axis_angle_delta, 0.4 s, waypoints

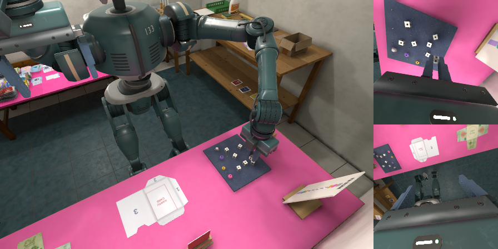R 416 -221 487, 0 0 -100, 0 -100 0, 110. L 558 225 102, 1 0 -100, 99 12 1, 13. Base. Camera 817 -159 702, -61 31 -73, 47 88 -3

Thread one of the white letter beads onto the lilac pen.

right position: 0.0 0.0 0.0
left position: -2.8 6.0 7.0; rotation: 0.07 0.13 -0.99 2.8; gripper: 0.9
